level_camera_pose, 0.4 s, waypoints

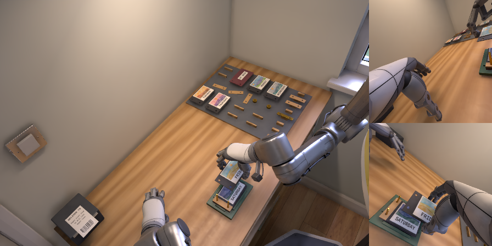R 94 851 520, -2 100 2, -79 -3 61, 66, tips 12 9 134, 26 92 135, 7 92 135, -11 46 62. L -144 889 400, 6 94 33, 24 31 -92, 104, tips 9 10 133, 25 -112 135, 6 -113 135, -11 -113 131. Base. Camera 956, -6 75 66, 100 9 0
R524713380498600502421497561066t500500500i500500500m500500500r500500500 L464722350506594533524531408104t500500500i500500500m500500500r500500500 B500500500

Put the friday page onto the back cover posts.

R523717374498600502420498561052t500507500i500496500m499497500
